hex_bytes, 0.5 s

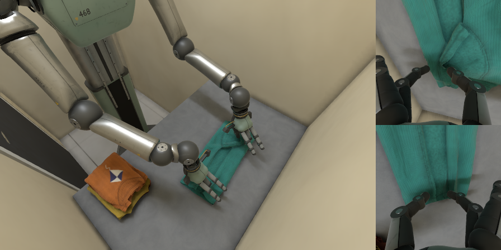R 37 743 227, 21 97 -11, 80 -23 -56, 35, tips 0 -27 145, 23 102 129, 0 26 146, -23 102 130. L 241 727 425, 22 95 -23, -46 31 83, 35, tips 0 27 145, 23 -102 130, 0 -26 147, -23 -101 131. Base. Camera 785, -1 82 57, 100 2 0

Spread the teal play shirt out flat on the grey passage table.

7FA847818800800800B878008008008008008008008008008008008007E07C180E800800800B8D800800800800800800800800800800800800800800800
